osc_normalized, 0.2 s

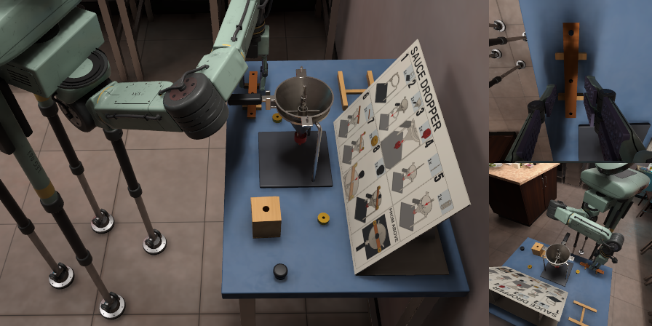R 497 294 943, 4 -10 -99, 91 40 0, 40. Base. Camera 934 -579 1859, -29 54 -79, 90 44 -3

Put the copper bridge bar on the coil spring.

[-0.002, 0.005, -0.076, 0.000, 0.000, 0.000, 0.34, 0.000, 0.000, 0.000]
